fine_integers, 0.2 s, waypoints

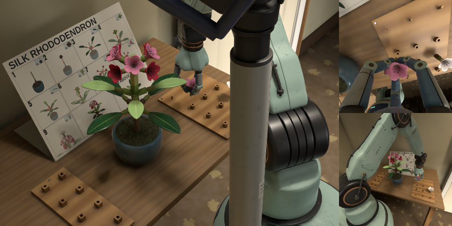R 420 -253 88, 0 1 -100, -77 -64 0, 6, tips 0 -10 146, 11 6 146, -10 6 146. Base. Camera -293 659 1016, 49 -56 -66, -75 -66 0
42043,-25276,8751,-28355,13312,151,645,0,-954,14579,1072,641,14583,-1010,580,14602,0,0,0

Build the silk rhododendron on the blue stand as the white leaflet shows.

43669,-23193,13456,-28492,12183,1270,0,0,104,13994,-372,-183,13688,503,-268,13679,-1,3,0
